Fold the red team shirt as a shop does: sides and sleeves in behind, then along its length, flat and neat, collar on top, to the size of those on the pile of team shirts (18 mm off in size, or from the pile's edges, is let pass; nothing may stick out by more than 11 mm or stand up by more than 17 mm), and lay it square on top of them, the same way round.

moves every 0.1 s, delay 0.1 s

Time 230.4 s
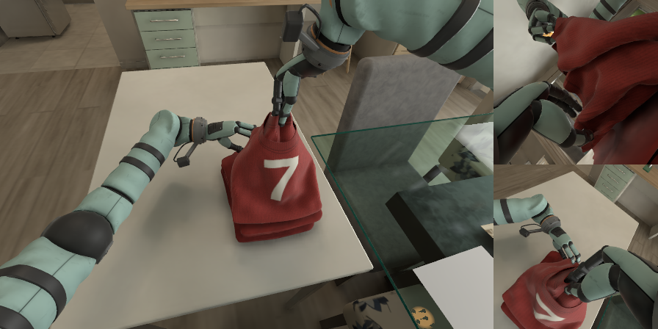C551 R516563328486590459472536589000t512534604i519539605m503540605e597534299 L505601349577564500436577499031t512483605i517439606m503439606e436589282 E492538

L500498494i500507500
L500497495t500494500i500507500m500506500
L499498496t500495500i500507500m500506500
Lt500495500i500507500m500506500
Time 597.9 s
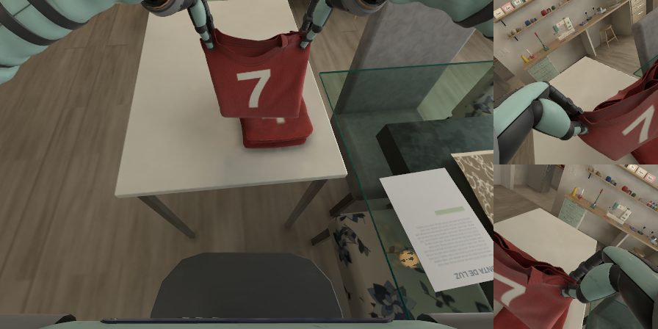C562 R527564350468595502498497600000t514529605i518542605m504541606e606542294 L484564350530595503502503400001t509472605i518459605m503458606e404548300 E500554

R510502493499498501500 L510500490500498501500
R510502493499498501500 L510500489500498501500
R510501492500498501500 L510500489499498501500
R510501492500498501500i496471482 L510499489499498501500
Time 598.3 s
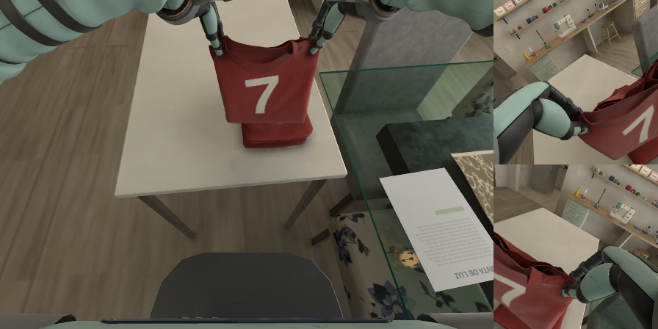C562 R532566347466594500494498600000t514529605i518541605m504541606e612543289 L489565345528596503506502400001t509472605i518459605m503458606e408546302 E500554

R510501492499498501500 L510499489499498501500
R510502492499498501500 L510500489500498501500
R510502493499498501500t506546471i496472481m502484490 L510500489500498501500
R510501493499498501500 L510500489499498501500
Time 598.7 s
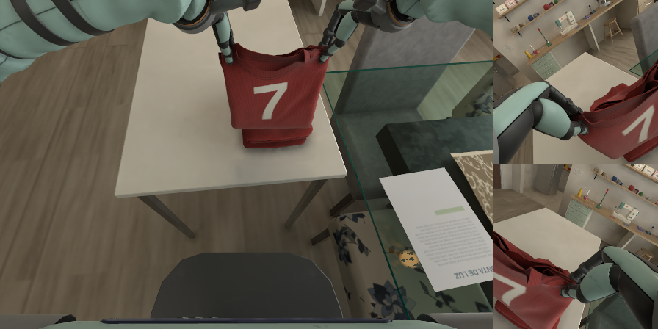C562 R536567344465593498492499600000t514528606i518541605m503540606e616543284 L494565341527596504509502400001t509472605i518459605m503458606e412543304 E500554

R510501492499498501500 L510500489499498501500
R509502492500498501500 L510499489499498501500
R509502493500498501500 L510499490
R509501493499498501500 L510499490500499501500
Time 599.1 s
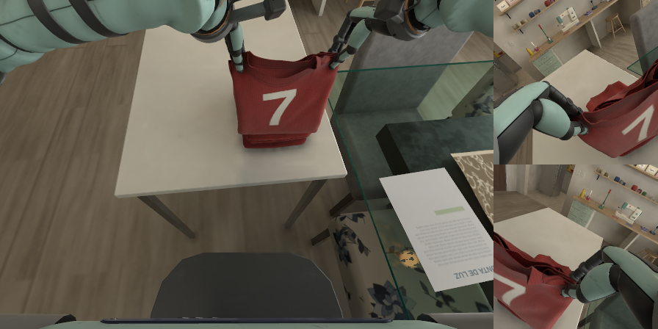C562 R541569342463593497489499599000t514528606i518541605m503540606e620544279 L498566337525597503511500401001t509472605i518459605m503458606e417539306 E500554

R509501493499498500500 L508500490500498501500
R507501494 L507499492500498501500
R505500495500499501500 L505499493
R503500496 L503499495499499500500
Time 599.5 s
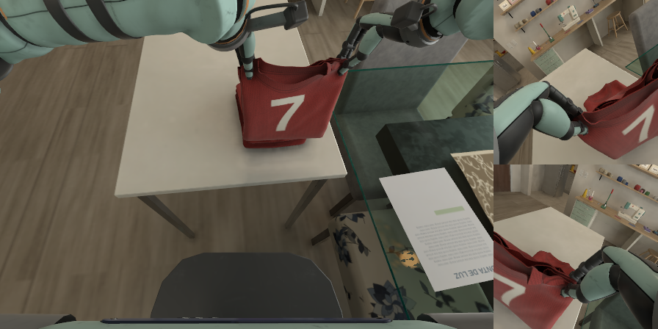C562 R544570339462592495487500599000t514528606i518541605m503540606e623543275 L502566333523597504514501401001t509472605i518459605m503458606e421536307 E500554

R502499497 L502499496
hold
hold
R499499499500499500500
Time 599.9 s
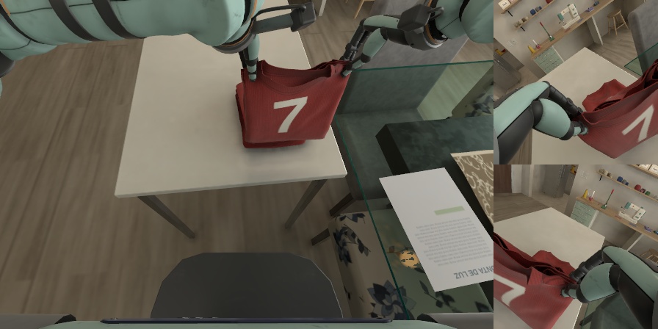C562 R545570339462592495487500599000t514528606i518541605m503540606e624543274 L503567333523597503514500401001t509472605i518459605m503458606e422536307 E500554

hold
hold
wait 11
R499499499 L499499499
R499504499e499505503 L499505499e499494500
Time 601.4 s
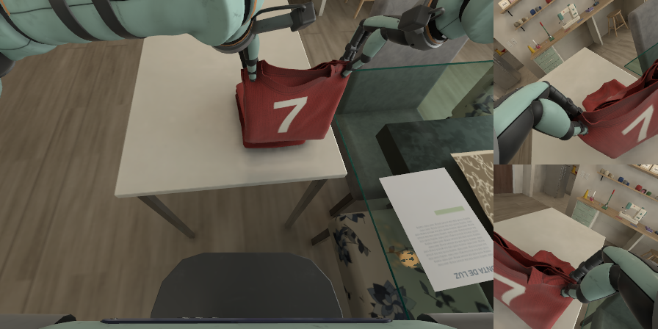C562 R545570339462592495486500599000t514528606i518541605m503540606e624543274 L503567333523597503514500401001t509472605i518460605m503458606e422536307 E500554

R499514500499500500500e500512504 L499514500e497489500
R499522501e501517505 L499521501e498492501
R499524501e502519504 L499524501e499496502
R499521499e502519504 L499521499499500500500e500501503
